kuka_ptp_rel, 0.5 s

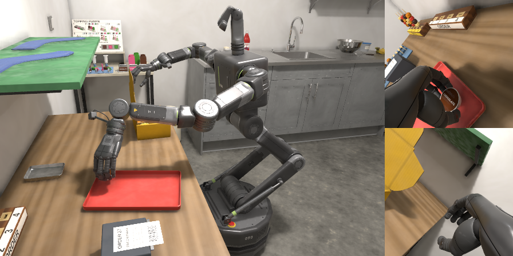R joints 57 94 -54 124 54 -19 37, 497 -335 152, 50 18 -85, 80 28 53, 36, tips 15 21 124, 21 72 125, 4 73 125, -13 73 121, -28 75 109. L joints 82 29 -58 47 28 -85 70, 701 396 43, 0 0 -100, -52 -85 0, 42, tips 15 -19 124, 21 -76 125, 4 -77 125, -12 -71 122, -28 -73 109. Torso joints 206. Base. Camera 668 1261 595, -28 -87 -42, -96 29 2

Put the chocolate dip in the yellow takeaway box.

R: PTP_REL {A1 -0.02, A2 -0.07, A3 -0.08, A4 -0.05, A5 -0.13, A6 0.02, A7 0.07}
R: GRIP(36.5)
L: PTP_REL {A1 -3.32, A2 14.71, A3 2.57, A4 33.25, A5 9.63, A6 -7.07, A7 -7.57}
L: GRIP(27.4)
